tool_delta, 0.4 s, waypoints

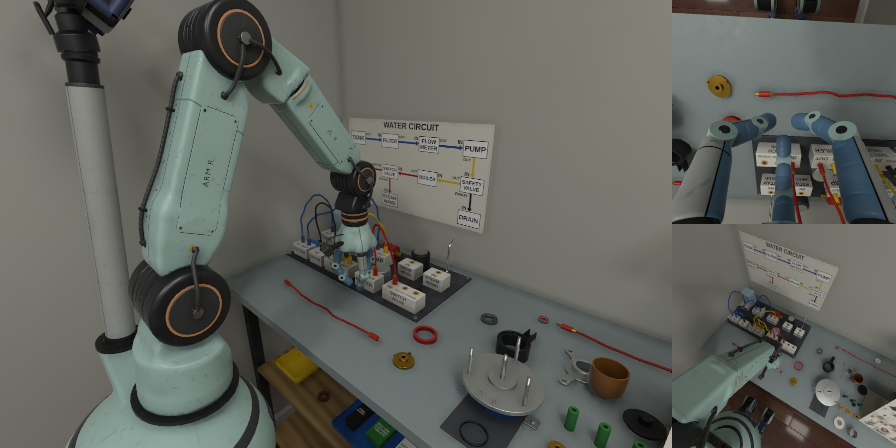R 27 439 722, 0 100 0, -26 1 96, 20, tips 0 -19 147, 16 9 146, -16 9 146. Base. Camera 590, -2 38 93, 100 5 0

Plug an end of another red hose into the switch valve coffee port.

R497506596500499497501t500500499i500500500m500500500 B500500500
